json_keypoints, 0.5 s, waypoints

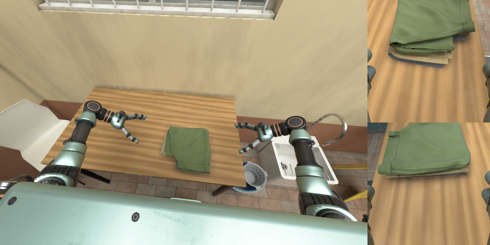R 477 -250 200, 0 80 -60, 100 1 1, 126, tips 0 -76 145, 12 74 146, -12 74 146. L 477 285 200, 2 -80 -59, -100 -2 -1, 126, tips 0 75 145, 12 -74 146, -12 -74 146. Base. Camera 124 7 820, 56 6 -83, 10 -99 0
{"right": {"points": [477.5, -346.7, 271.8, 404.2, -251.2, 199.3, 550.3, -249.7, 201.0], "thumb": [0.0, -75.6, 145.0], "index": [11.5, 73.5, 146.2], "middle": [-11.5, 73.9, 146.3]}, "left": {"points": [475.0, 381.1, 271.0, 404.4, 283.6, 198.7, 550.5, 285.9, 200.5], "thumb": [0.0, 75.3, 145.1], "index": [11.5, -74.3, 146.1], "middle": [-11.5, -74.0, 146.3]}, "base": [0.0, 0.0, 0.000]}

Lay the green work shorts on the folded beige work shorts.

{"right": {"points": [469.6, -358.3, 269.8, 395.2, -261.1, 200.9, 541.3, -259.3, 200.6], "thumb": [0.0, -76.2, 144.7], "index": [11.5, 73.6, 146.2], "middle": [-11.5, 73.5, 146.4]}, "left": {"points": [467.8, 392.4, 270.2, 395.7, 293.2, 201.6, 541.8, 295.0, 201.0], "index": [11.5, -74.2, 146.2], "middle": [-11.5, -73.6, 146.2]}, "base": [0.0, 0.1, 0.000]}
